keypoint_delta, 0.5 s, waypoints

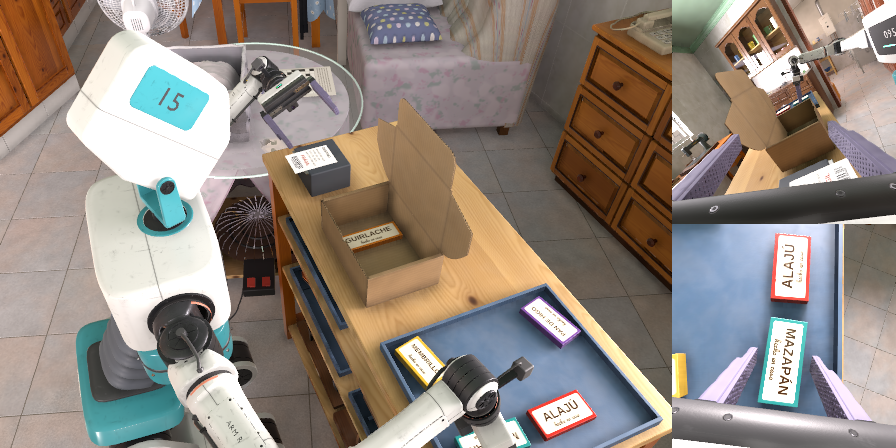R 274 982 451, 32 94 10, 31 0 -95, 78. L -58 828 1166, 50 7 -86, -80 40 -44, 128. Base. Camera 1856, 0 71 71, 100 0 0

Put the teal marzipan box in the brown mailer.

R500500501508500473490500528 L500501501499500500499500500 B500500500
